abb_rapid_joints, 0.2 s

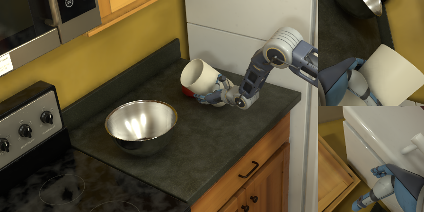R joints 13 -18 0 136 -3 -38 93, 631 -193 535, 88 45 13, 44 -89 9, 81, tips 13 -10 103, 18 89 104, 3 90 105, -11 90 102. L joints 8 58 15 96 -5 -45 121, 910 66 111, 81 -57 14, -50 -53 69, 81, tips 1 24 95, 19 -98 100, 2 -97 102, -12 -96 99. Torso joints 629. Camera -182 1481 1163, 59 -61 -53, -76 -64 -10
T_ROB_R: MoveAbsJ [12.7,-17.8,0.3,136.2,-3.1,-37.9,93.3], vmax, fine, tool0;
T_ROB_R: g_MoveTo 80.6;
T_ROB_R: Set_thumb [12.5,-10.3,103.3];
T_ROB_R: Set_index [17.8,89.0,104.3];
T_ROB_R: Set_middle [3.3,89.6,105.3];
T_ROB_R: Set_ring [-10.6,89.9,102.2];
T_ROB_L: MoveAbsJ [7.6,58.4,14.8,95.8,-5.3,-44.7,121.0], vmax, fine, tool0;
T_ROB_L: g_MoveTo 80.6;
T_ROB_L: Set_thumb [1.1,24.0,95.1];
T_ROB_L: Set_index [18.9,-98.5,100.0];
T_ROB_L: Set_middle [2.5,-96.9,102.3];
T_ROB_L: Set_ring [-12.0,-95.7,98.8];
Set_torso [629.0];

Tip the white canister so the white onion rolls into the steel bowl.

T_ROB_R: MoveAbsJ [12.7,-17.7,0.3,136.4,-3.1,-38.2,93.2], vmax, fine, tool0;
T_ROB_L: MoveAbsJ [12.6,60.2,18.8,94.0,-10.8,-41.2,129.0], vmax, fine, tool0;
T_ROB_L: Set_thumb [-1.7,14.9,99.8];
T_ROB_L: Set_index [18.2,-90.6,103.6];
T_ROB_L: Set_middle [3.0,-84.5,105.1];
T_ROB_L: Set_ring [-10.7,-82.8,102.2];
Set_torso [630.4];
